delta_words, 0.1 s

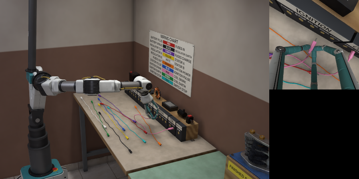R 137 922 1950, 33 93 14, 39 0 -92, 5, tips 0 -19 198, 4 1 199, -3 1 198. Base. Camera 997, 0 34 94, 100 0 0

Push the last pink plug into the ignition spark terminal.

R right 24 down 19 near 3 cw 2 open 13t500515496i477488488m520489490 B500500500
